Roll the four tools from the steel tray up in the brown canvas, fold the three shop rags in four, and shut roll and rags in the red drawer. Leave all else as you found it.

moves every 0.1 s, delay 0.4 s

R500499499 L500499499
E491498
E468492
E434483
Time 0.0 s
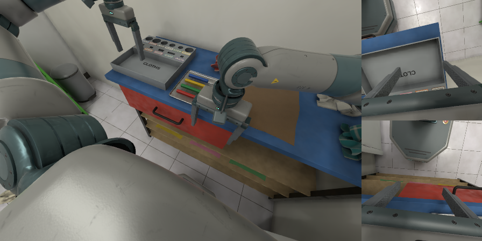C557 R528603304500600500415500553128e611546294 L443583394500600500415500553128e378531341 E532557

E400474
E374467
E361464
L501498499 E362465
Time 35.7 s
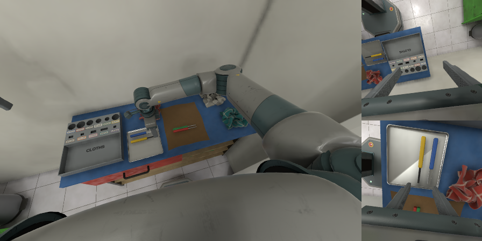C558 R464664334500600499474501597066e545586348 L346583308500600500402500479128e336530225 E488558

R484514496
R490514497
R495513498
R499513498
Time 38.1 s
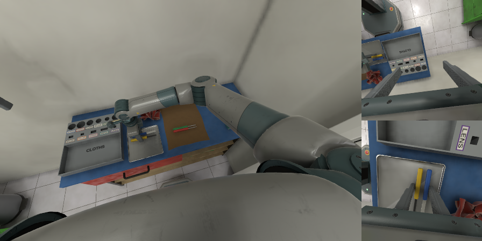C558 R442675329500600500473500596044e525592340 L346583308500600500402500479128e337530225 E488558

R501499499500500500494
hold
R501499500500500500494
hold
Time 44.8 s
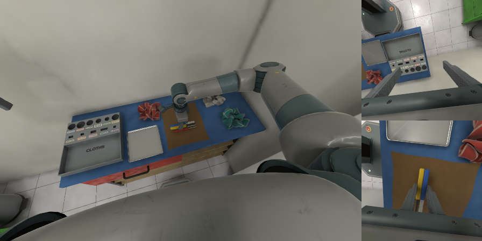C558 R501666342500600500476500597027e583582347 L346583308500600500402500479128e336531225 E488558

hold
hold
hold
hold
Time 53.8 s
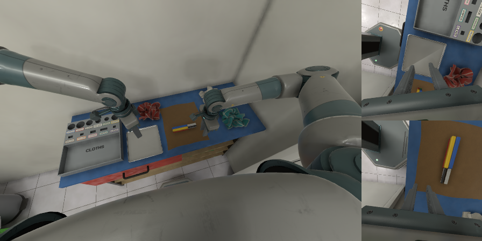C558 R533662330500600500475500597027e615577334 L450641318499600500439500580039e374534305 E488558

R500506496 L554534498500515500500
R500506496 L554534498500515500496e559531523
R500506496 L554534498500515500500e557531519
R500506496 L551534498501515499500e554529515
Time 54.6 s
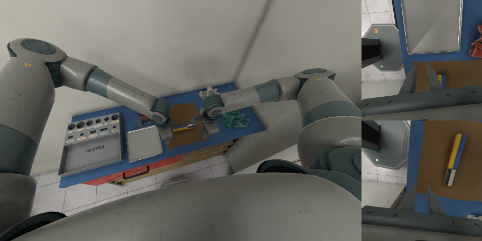C558 R533667328500600500475500597027e615580334 L483663317499600499468500595028e408553325 E488558

R499514498 L500515499
hold
hold
hold
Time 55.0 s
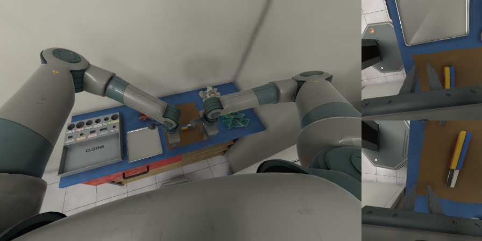C558 R533671328500600500475500597027e614581333 L490671317500600500475500597028e418560327 E488558

R499500499
hold
hold
hold
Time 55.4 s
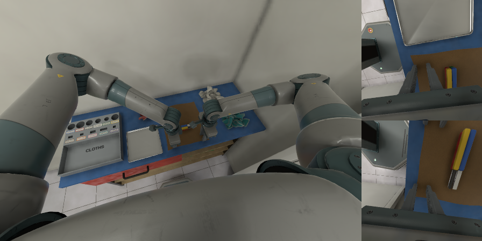C558 R533674328500600500475500597027e614584333 L491674317500600500475500597028e419563327 E488558

R499499499 L499498498
R498499499
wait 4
R499500499 L499501498
R499502500 L499503498
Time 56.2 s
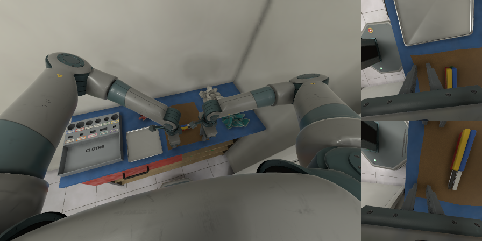C558 R533674328500600500475500597027e614584333 L491674317500600500475500597028e418563327 E488558

R499503500 L499504497
R499503500 L499505498
R499502500
hold
hold
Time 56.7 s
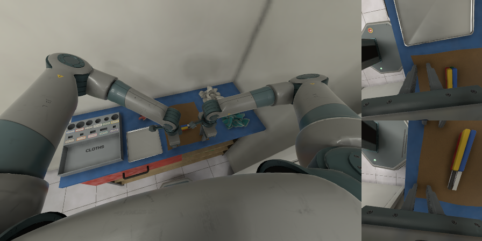C558 R532675328500600500475500597027e614584333 L491674317500600500475500597028e418563327 E488558

hold
hold
R500500499 L500500499
R500501499 L500501499
R500502499 L500502499
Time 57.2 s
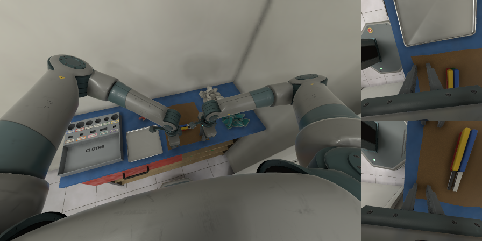C558 R532676328500600500475500597027e614584333 L491676316500600500475500597028e418565327 E488558

R500503499 L499503499
R499503499 L499503499
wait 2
R500502499
hold
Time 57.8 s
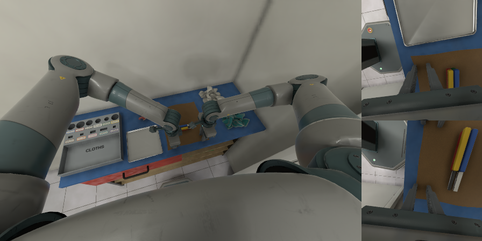C558 R532676328500600500475500597027e614585333 L491676317500600500475500597028e419565327 E488558

hold
R500502499500500500496 L499503499500500500495
R499502500 L499502499
R499501501500500500495 L498502501500500500495
R499501502 L498501502
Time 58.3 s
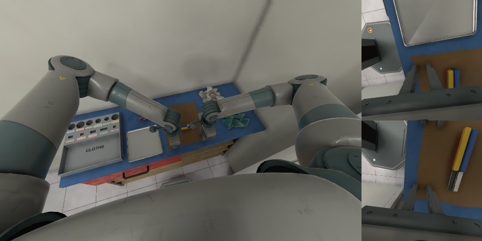C558 R532676329500600500475500597027e614585333 L491676317500600500475500597028e419565327 E488558

R499502502500500500494 L498502503501500500494
R499502503 L498502503
R499501503501500500496 L498502503501500500496
R499501504 L498502504
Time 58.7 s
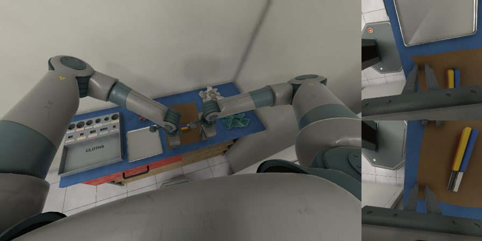C558 R532676329500600500475500597019e613585333 L491676317500600500475500597019e419565327 E488558

R499501504501500500497 L498502504500499500497
R498502504 L498501504
R498502504500500500495 L498502504501500500495
R498501504 L498502504
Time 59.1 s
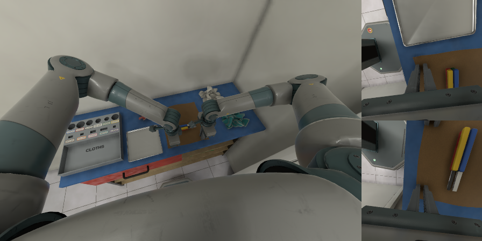C558 R532676329500600500475500597010e613585334 L491676318500600500476500597011e418565327 E488558

R498501504 L498502504
hold
R499502503
L498501503
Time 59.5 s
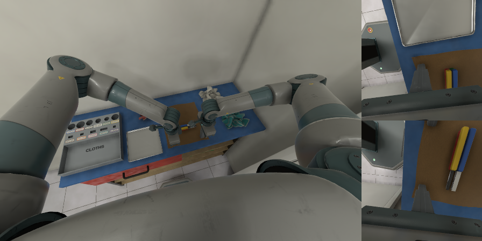C558 R532676330500600500475500597000e613585334 L490676318500600499475501597000e418565327 E488558

R499501502
hold
hold
hold
hold
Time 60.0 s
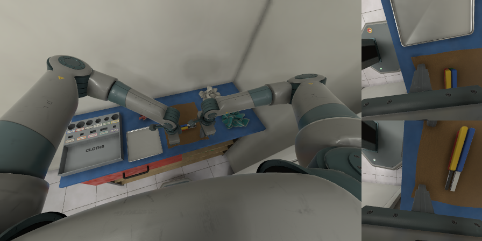C558 R532676331500600499475501597000e613584334 L490676319500600500475501597000e418565327 E488558

R499497501 L498497502
R499493502502501500500 L498493502
R499488502 L498489502501499501500
R499486501 L499486500
R499488499 L499489499
hold
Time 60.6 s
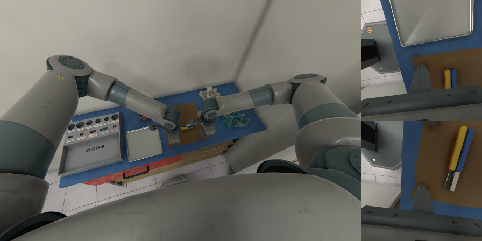C558 R532676331500600499475501597000e613584334 L490676319500600500475500597000e418565327 E488558

L499497499
hold
hold
R501499500 L501499500
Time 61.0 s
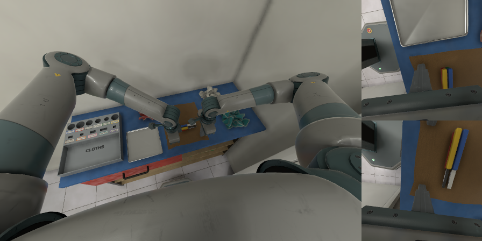C558 R532673331500600501475499597000e613583334 L490673319499600501475499597000e418562327 E488558

R503499501 L503499501 B499503500
R505499503 L505499503 B498506500
R507499505 L507499504 B496509500
R509499506 L510499506 B495510500
R513499508 L513499508 B495512500
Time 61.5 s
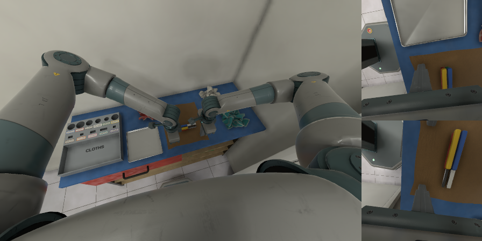C558 R532672331500600501475499597000e613583334 L490672320499600500475499597000e418562327 E488558

R516499509 L515499509 B495513500
R517499510 L516500510 B495514500
R515499510 L515500510 B495513500
R514499509 L515499509 B495512500
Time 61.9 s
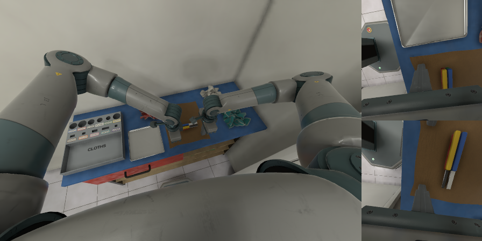C558 R534672333500600501475499597000e615582333 L492672321499600500475500597000e419562327 E488558

R512499508 L513499508 B496510500
R511500506 L511499506 B497508500
R508500504 L507500504 B498505500
hold
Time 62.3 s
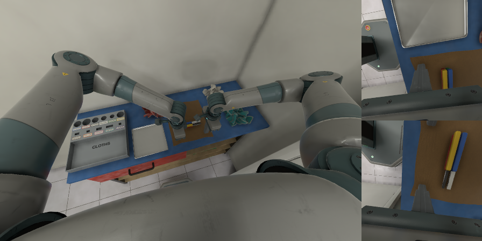C558 R539672336500600501475499597000e620580331 L497672324499600500475500597000e424562328 E488558

hold
L500499500
hold
R499498499
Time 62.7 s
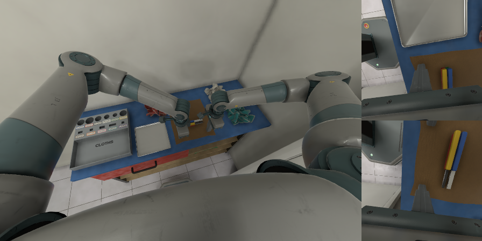C558 R543672339500600501475499597000e623578329 L501672327499600500475499597000e427563329 E488558

hold
hold
hold
hold
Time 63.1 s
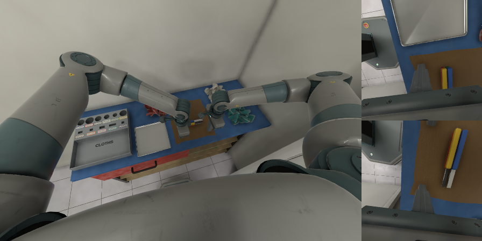C558 R543672339500600501475499597000e622578328 L501672327499600500475499597000e427563328 E488558

R499500499
Re498498500 L499500499e501500499
Re497495500 Le502498499
Re496492500 Le503497498
Re495490499 Le504496498
Re495488499 Le504495497
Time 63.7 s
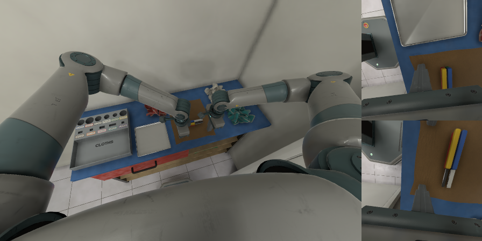C558 R543672339500600501475499597000e623578329 L501672327499600500475499597000e427563328 E488558

Re494487499 Le505494497
Re494487499 Le505494496
Re495487499 Le505494496
R500499499e495489499 Le504494497
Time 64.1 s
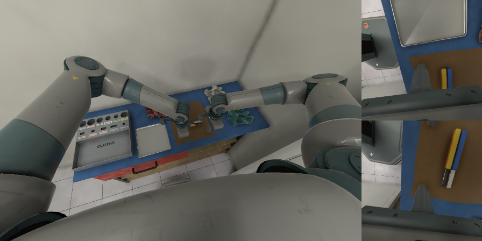C558 R543677339500600501475499597000e622581328 L501677327499600500475499597000e428567328 E488558

Re496491499 Le503495497
R500498499 L499498499
L499498499
hold
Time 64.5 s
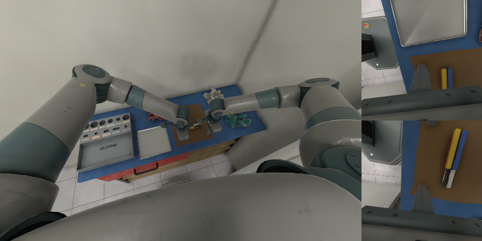C558 R543685339500600501476499597000e620585328 L501686327499600500475500597000e429573327 E488558

hold
R498501504 L498501504
R496503510 L497503510
R495505515 L496505515
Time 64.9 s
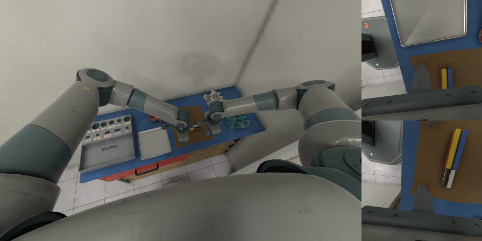C558 R543689339500600501475499597000e619587328 L501689327499600500475499597000e430575326 E488558

R495505516499500500500 L495505516500500499500
R496505512 L496505512
R497504506 L497504506
R499503502 L499504501
R499503499
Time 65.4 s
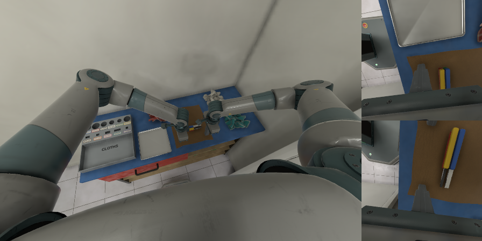C558 R542690341500600501475499597000e618587328 L500690330499600500475499597000e430576326 E488558

L500502499
hold
hold
hold
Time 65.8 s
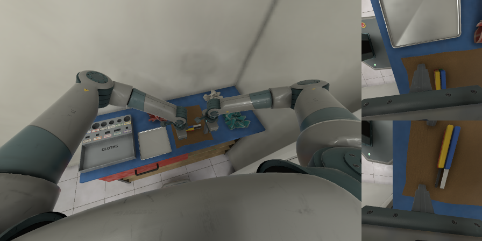C558 R541692344500600500475500597000e616588329 L500692332500600500475500597000e429577326 E488558

hold
R500499499
R500500499 L499500499
R500501499 L499501499
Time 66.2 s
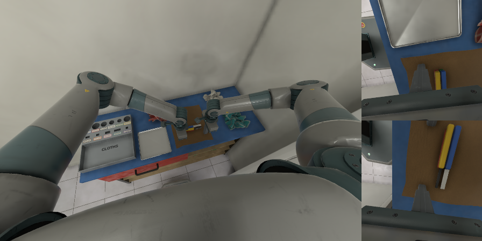C558 R541693344500600500475500597000e616588329 L500693333500600500475500597000e429578326 E488558

R500502499 L499502499
R500502498 L500502497
R500502494 L500502494
R501502491 L501502491
R502501488 L502502488
R502501486 L502501485
R503501485 L502501484
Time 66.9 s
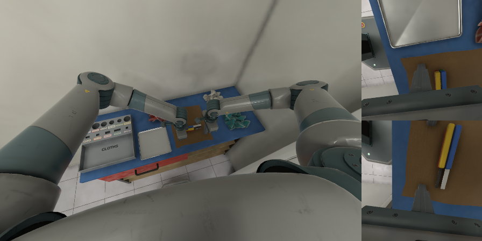C558 R541693345500600500475500597000e616588329 L500693333500600500475500597000e429578326 E488558

R503501485 L502501484
R503501485 L502501485
R503501485 L502501486
R503501485 L502501485
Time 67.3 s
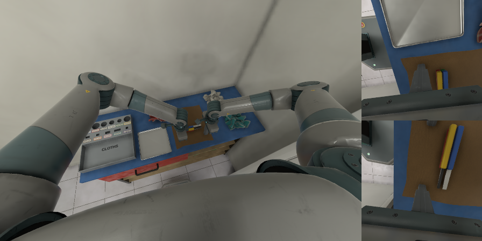C558 R542693343500600501475499597000e617589328 L500693331500600501475499597000e429578325 E488558

R503502486 L502501485
R503502486 L502501485
R503501485 L502502486
R503501485 L503501485
